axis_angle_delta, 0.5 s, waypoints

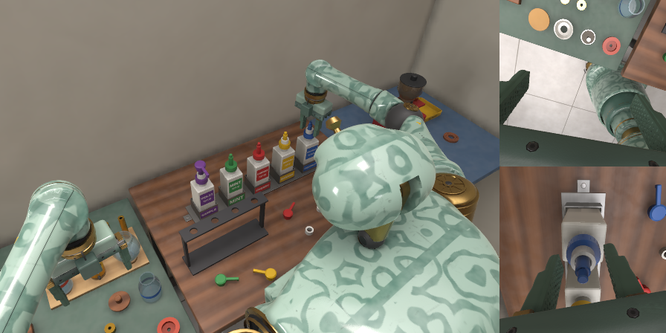R 592 -435 175, 0 0 -100, -99 -13 0, 45. L 388 339 328, 0 0 -100, -1 -100 0, 110. Base. Camera -65 345 993, 55 -44 -71, -61 -79 2

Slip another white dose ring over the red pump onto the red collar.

right position: -2.4 1.3 5.8; rotation: 0.01 -0.01 1.00 5.7
left position: 0.0 0.0 0.0
